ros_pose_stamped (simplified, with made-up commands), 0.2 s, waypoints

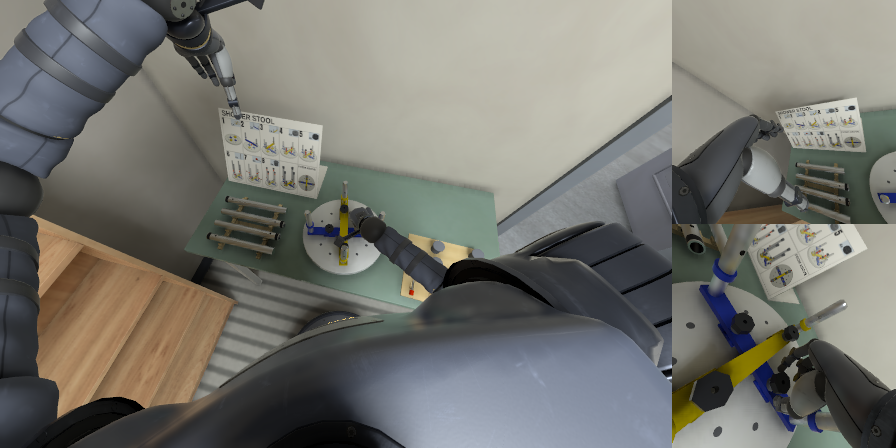R 439 -232 72, 0 -17 -98, 100 1 0, 21, tips 8 21 124, 22 70 126, 7 45 70, -10 42 62, -21 41 56. L 603 25 539, 0 0 -100, -100 0 0, 96, tips 15 12 123, 21 -106 124, 4 -106 125, -13 -107 122, -28 -104 102. Base. Head -20 62. Camera 111 -22 819, 44 -16 -88, -34 -94 0
right_pose: {position: {x: 0.4395, y: -0.2315, z: 0.0719}, orientation: {x: 0.702, y: 0.707, z: -0.061, w: 0.063}}
right_gripper: {position: 0.0208}
right_thumb: {thumb_x: 0.0081, thumb_y: 0.0214, thumb_z: 0.1245}
right_index: {index_x: 0.0215, index_y: 0.0697, index_z: 0.1256}
right_middle: {middle_x: 0.0067, middle_y: 0.0447, middle_z: 0.0696}
right_ring: {ring_x: -0.0100, ring_y: 0.0421, ring_z: 0.0624}
right_little: {little_x: -0.0212, little_y: 0.0406, little_z: 0.0565}
left_pose: {position: {x: 0.6031, y: 0.0248, z: 0.5394}, orientation: {x: 0.707, y: -0.707, z: 0.000, w: 0.000}}
left_gripper: {position: 0.0960}
left_thumb: {thumb_x: 0.0151, thumb_y: 0.0120, thumb_z: 0.1231}
left_index: {index_x: 0.0211, index_y: -0.1057, index_z: 0.1242}
left_middle: {middle_x: 0.0040, middle_y: -0.1062, middle_z: 0.1253}
left_ring: {ring_x: -0.0125, ring_y: -0.1069, ring_z: 0.1215}
left_little: {little_x: -0.0281, little_y: -0.1044, little_z: 0.1022}
base: {forward: 0.0000, left: 0.0000, turn_left: 0.000}
head: {pan: -0.348, tilt: 1.082}

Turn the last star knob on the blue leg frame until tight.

right_pose: {position: {x: 0.4395, y: -0.2322, z: 0.0719}, orientation: {x: 0.702, y: 0.707, z: -0.061, w: 0.064}}
right_gripper: {position: 0.0088}
right_thumb: {thumb_x: -0.0039, thumb_y: 0.0304, thumb_z: 0.1245}
right_index: {index_x: 0.0335, index_y: 0.0608, index_z: 0.1256}
right_middle: {middle_x: 0.0067, middle_y: 0.0447, middle_z: 0.0688}
right_ring: {ring_x: -0.0100, ring_y: 0.0420, ring_z: 0.0625}
right_little: {little_x: -0.0208, little_y: 0.0406, little_z: 0.0565}
left_pose: {position: {x: 0.6030, y: 0.0243, z: 0.5394}, orientation: {x: 0.707, y: -0.707, z: 0.000, w: 0.000}}
head: {pan: -0.345, tilt: 1.081}
